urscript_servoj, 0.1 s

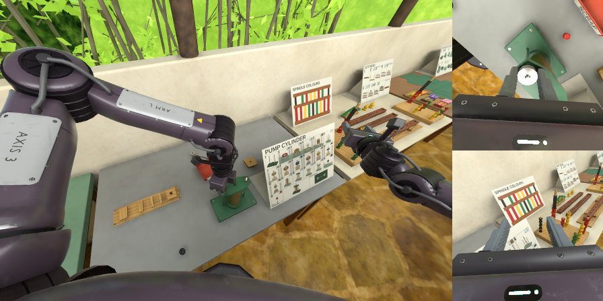R joints 77 87 -96 115 12 -41 -93, 618 -425 357, 95 -24 -18, -24 -97 0, 61. L joints 111 18 -119 110 -63 11 77, 412 48 190, 0 0 -100, 97 -22 0, 31. Torso joints 820. Base. Camera 134 6 710, 67 7 -74, 10 -99 0
servoj([1.3379, 1.5231, -1.6771, 2.0122, 0.2075, -0.7235, -1.6252]) # right
rq_move(113) # right
servoj([1.9430, 0.3226, -2.0765, 1.9250, -1.0914, 0.1995, 1.3356]) # left
rq_move(183) # left
set_torso([0.820])
set_base([0.000, 0.000, 0.0000])

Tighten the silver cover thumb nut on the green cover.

servoj([1.3387, 1.5248, -1.6764, 2.0138, 0.2059, -0.7232, -1.6246]) # right
servoj([1.9953, 0.2929, -2.1347, 1.9360, -1.0264, 0.2301, 0.8770]) # left
rq_move(209) # left
